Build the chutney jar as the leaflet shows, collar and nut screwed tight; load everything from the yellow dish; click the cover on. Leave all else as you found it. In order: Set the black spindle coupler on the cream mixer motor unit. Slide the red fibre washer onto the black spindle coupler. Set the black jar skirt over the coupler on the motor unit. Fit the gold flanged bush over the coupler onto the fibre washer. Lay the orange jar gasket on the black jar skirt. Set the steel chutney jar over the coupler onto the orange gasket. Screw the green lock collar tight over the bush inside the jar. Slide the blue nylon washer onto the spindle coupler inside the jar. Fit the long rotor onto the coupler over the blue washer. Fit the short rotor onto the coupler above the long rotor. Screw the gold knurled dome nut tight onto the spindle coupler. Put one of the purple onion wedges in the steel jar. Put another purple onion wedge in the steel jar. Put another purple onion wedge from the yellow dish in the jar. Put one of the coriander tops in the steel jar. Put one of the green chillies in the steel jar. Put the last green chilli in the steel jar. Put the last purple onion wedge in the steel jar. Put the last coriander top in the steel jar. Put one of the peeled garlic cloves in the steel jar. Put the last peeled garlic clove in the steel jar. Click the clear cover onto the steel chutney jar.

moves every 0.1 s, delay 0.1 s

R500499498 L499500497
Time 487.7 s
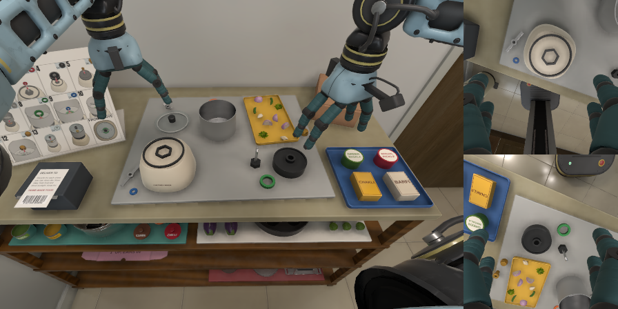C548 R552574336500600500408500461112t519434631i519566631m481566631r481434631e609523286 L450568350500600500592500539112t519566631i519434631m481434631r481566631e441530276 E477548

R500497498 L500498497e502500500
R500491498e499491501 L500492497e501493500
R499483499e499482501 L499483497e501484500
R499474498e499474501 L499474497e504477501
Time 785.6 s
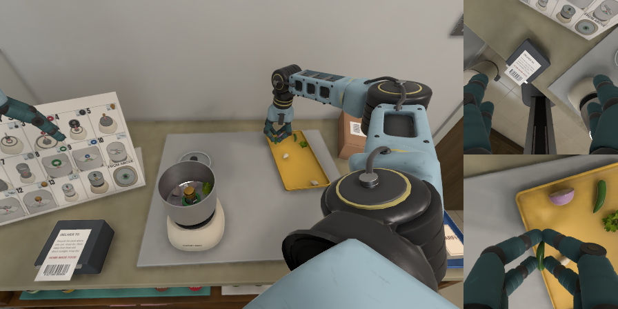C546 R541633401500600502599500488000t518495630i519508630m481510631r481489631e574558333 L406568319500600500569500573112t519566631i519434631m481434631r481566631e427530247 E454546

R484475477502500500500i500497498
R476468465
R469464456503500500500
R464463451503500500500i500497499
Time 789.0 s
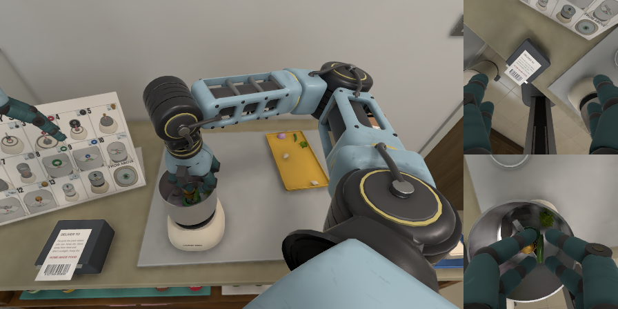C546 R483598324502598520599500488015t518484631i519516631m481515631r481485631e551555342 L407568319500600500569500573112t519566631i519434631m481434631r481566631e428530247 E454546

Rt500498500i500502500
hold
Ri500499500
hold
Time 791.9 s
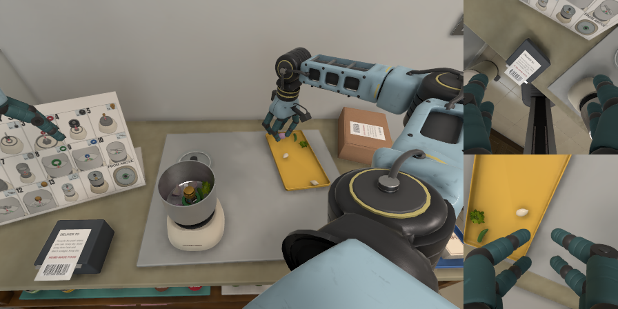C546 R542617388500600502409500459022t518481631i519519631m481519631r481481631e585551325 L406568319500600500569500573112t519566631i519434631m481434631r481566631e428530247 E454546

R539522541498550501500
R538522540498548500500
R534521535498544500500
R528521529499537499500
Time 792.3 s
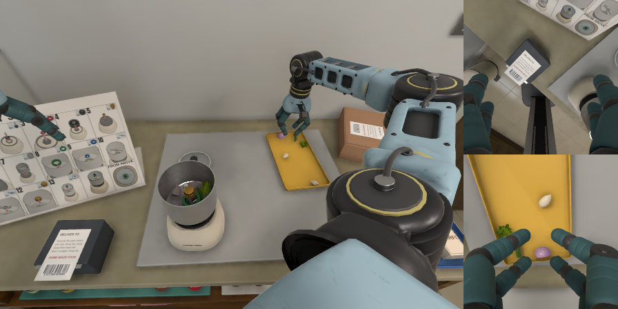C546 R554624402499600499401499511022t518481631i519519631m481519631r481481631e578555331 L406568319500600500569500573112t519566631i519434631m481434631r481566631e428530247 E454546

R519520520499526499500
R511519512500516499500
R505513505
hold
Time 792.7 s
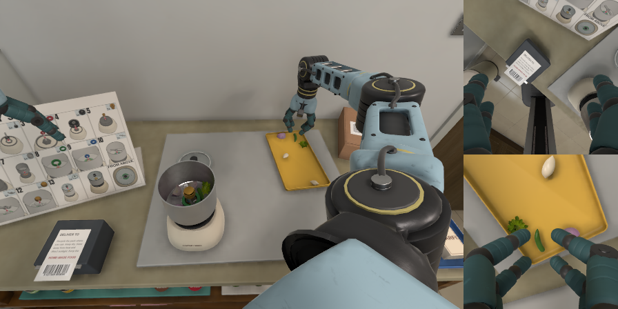C546 R561631408499600498408500539022t518481631i519519631m481519631r481481631e570559335 L406568319500600500569500573112t519566631i519434631m481434631r481566631e428530247 E454546

R500502499
hold
hold
hold
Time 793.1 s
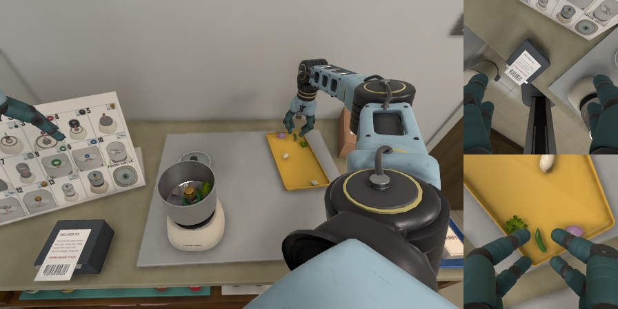C546 R561632409499600498408500540022t518481631i519519631m481519631r481481631e570559335 L406568319500600500569500573112t519566631i519434631m481434631r481566631e428530247 E454546

hold
hold
R499498498
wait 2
R500507497
R501515497
R501521498
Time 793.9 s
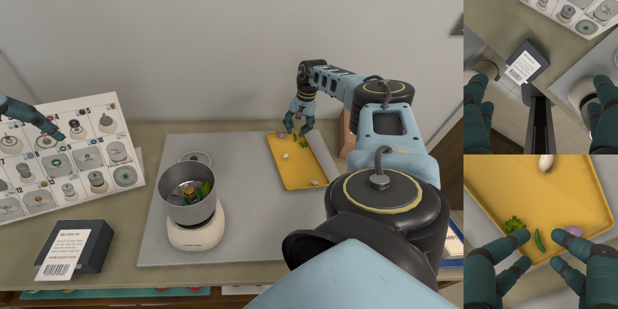C546 R561634409499600498408500540022t518481631i519519631m481519631r481481631e569560335 L406568319500600500569500573112t519566631i519434631m481434631r481566631e428530247 E454546

R501523498
R500521498
R500518498
R500512497
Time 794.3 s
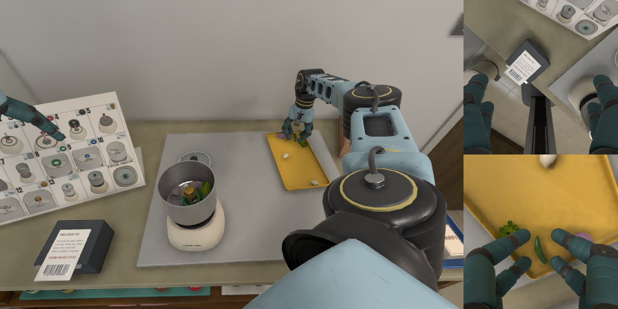C546 R561641409499600498408500540022t518481631i519519631m481519631r481481631e566563336 L406568319500600500569500573112t519566631i519434631m481434631r481566631e428530247 E454546

hold
hold
R500500498t500499500
hold
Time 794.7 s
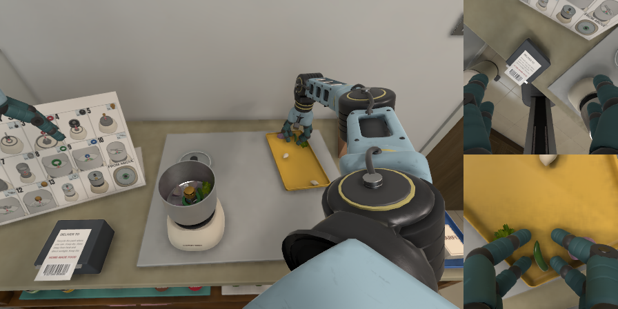C546 R561643409499600498408500540021t518482631i519519631m481519631r481481631e566564337 L406568319500600500569500573112t519566631i519434631m481434631r481566631e428530247 E454546

Rt500504500i500495500m500495500r500504500
hold
Rt500505500i500495500r500504500
Rt500505500i500495500m500495500r500504500
Rt500505500i500495500m500495500r500504500
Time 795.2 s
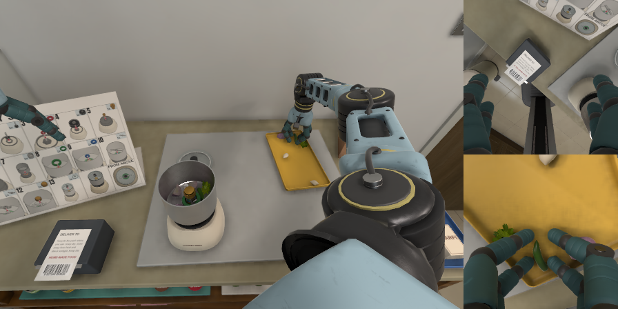C546 R561643409499600498408500540012t518487631i519514631m481515631r481485631e565564337 L406568319500600500569500573112t519566631i519434631m481434631r481566631e428530247 E454546

Rt500505500i500495500r500504500
Rt500505500i500495500m500495500r500504500
Rt500505500i500495500m500501500r500499500
Rt500504500i500495500m500501500r500499500
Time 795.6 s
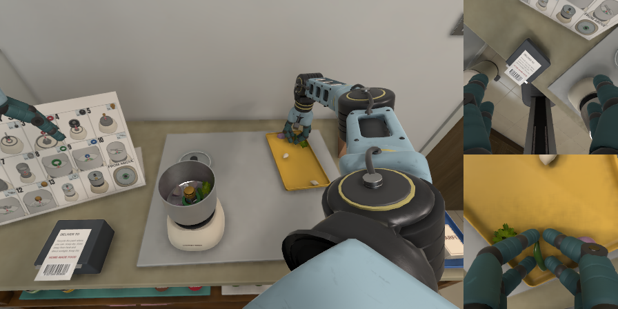C546 R561643409499600498408500540000t518493631i519509631m481512632r481487631e566564337 L406568319500600500569500573112t519566631i519434631m481434631r481566631e428530247 E454546

Rt500501499i500497498m500495498r500505498
Rt500502498i500496497m500493498r500507498
R500499498
R500498498t500503499i500495498m500493498r500506498
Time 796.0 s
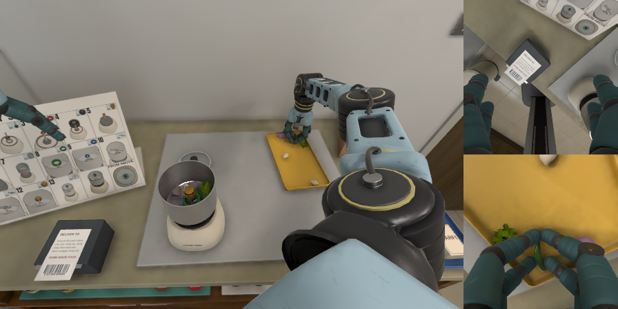C546 R561643409499600498408500540000t518494630i519507630m481511631r481488631e565564337 L406568319500600500569500573112t519566631i519434631m481434631r481566631e428530247 E454546

hold
R500496498
R500493498
R500489497
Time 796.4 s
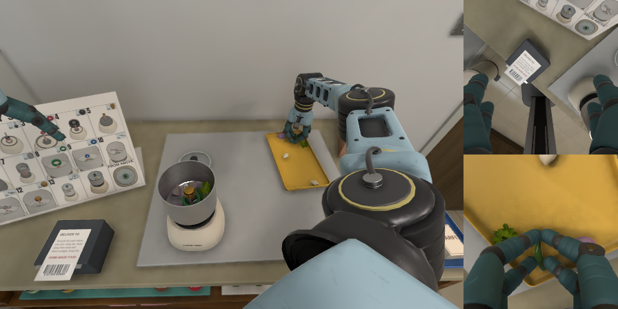C546 R561642409499600498408500540000t518494631i519507631m481510631r481489631e566564336 L406568319500600500569500573112t519566631i519434631m481434631r481566631e428530247 E454546

R499485497
R497481499
R492478501
R488478503
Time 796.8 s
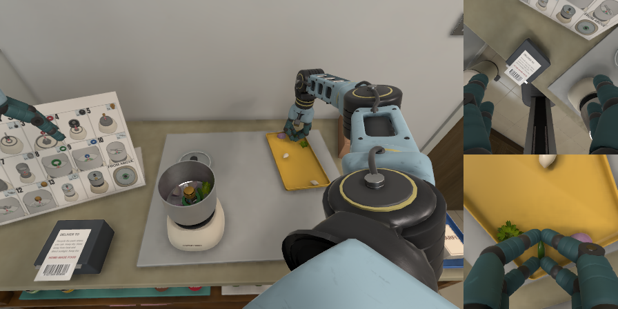C546 R561638409499600498408500540000t518494631i519507631m481506630r481492630e567561336 L406568319500600500569500573112t519566631i519434631m481434631r481566631e428530247 E454546

R486481503
R488486503
hold
Rt500502499i500496499
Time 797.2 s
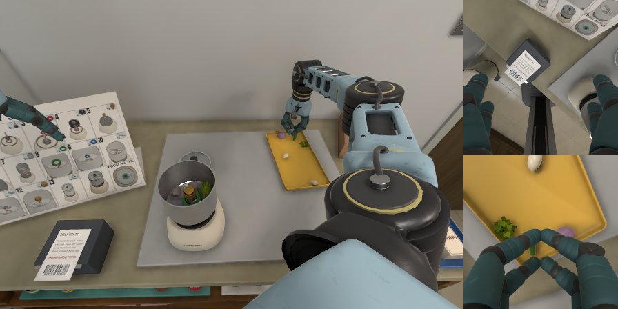C546 R557633411499600498408500540000t518494631i519507631m481506630r481492630e566561337 L406568319500600500569500573112t519566631i519434631m481434631r481566631e428530247 E454546

hold
hold
R505494496r500502500
R510491494t500498500i500500499m500502500r500499500
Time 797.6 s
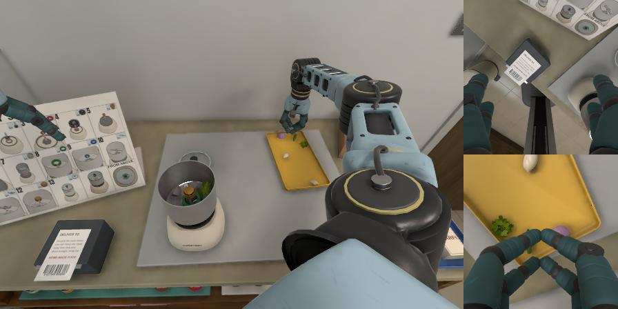C546 R557632411499600498408500540000t518494631i519507631m481506630r481492630e566560337 L406568319500600500569500573112t519566631i519434631m481434631r481566631e428530247 E454546

R513494493t500491500i500507500m500508501r500493501
R512500493500501500500t500488500i500512500m500512501r500489501
R509503495
hold
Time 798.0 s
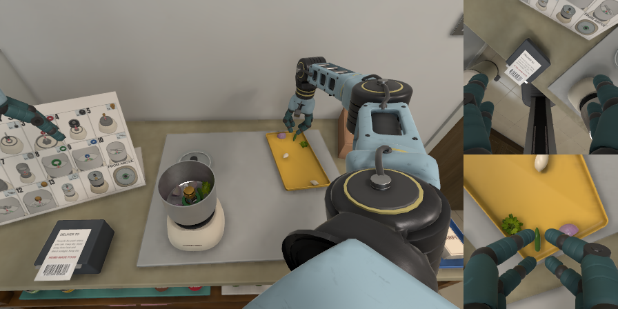C546 R561632410499600498409500541017t518483631i519516631m481516631r481484631e569559336 L406568319500600500569500573112t519566631i519434631m481434631r481566631e428530247 E454546

hold
hold
hold
R501508497
R501517497500499500500
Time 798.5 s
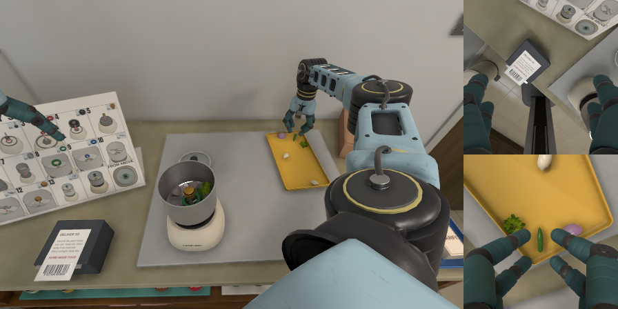C546 R561632410499600498409500541021t518481631i519519631m481519631r481481631e569560336 L406568319500600500569500573112t519566631i519434631m481434631r481566631e428530247 E454546

R501523497
R501524497
R500521497
R500518497
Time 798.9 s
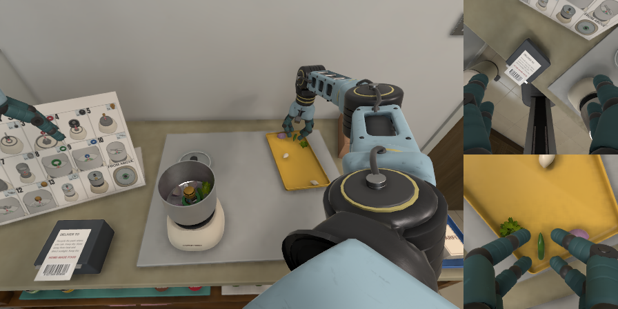C546 R561639409499600498408500540021t518481631i519519631m481519631r481481631e566563336 L406568319500600500569500573112t519566631i519434631m481434631r481566631e428530247 E454546

R500512497
hold
hold
hold
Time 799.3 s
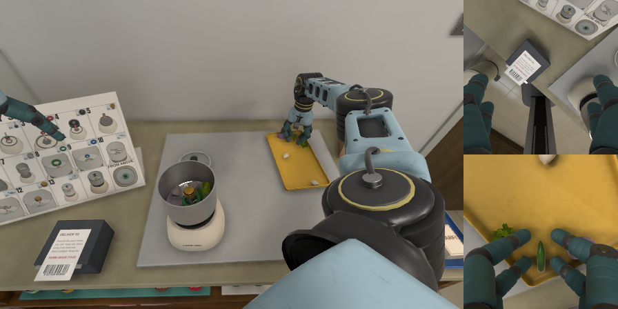C546 R561643409499600498408500540021t518482631i519519631m481518631r481481631e565565337 L406568319500600500569500573112t519566631i519434631m481434631r481566631e428530247 E454546

hold
Rt500504500i500495500m500496500r500504500
hold
Rt500504500i500495500
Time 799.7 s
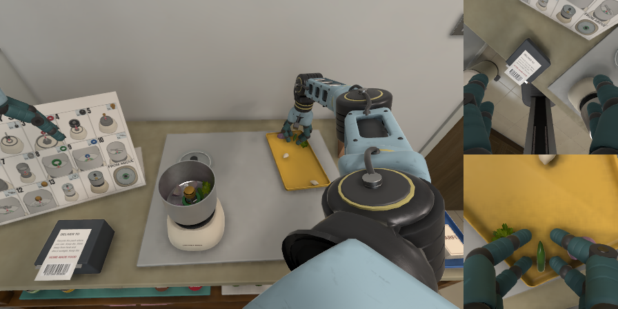C546 R561643410499600498408500540015t518485631i519516631m481517631r481483631e565565337 L406568319500600500569500573112t519566631i519434631m481434631r481566631e428530247 E454546

Rt500504500i500495500m500496500r500504500
Rt500504500i500495500r500504500
Rt500504500i500495500m500496500r500504500
R500500498t500504500i500495500m500496500r500504500
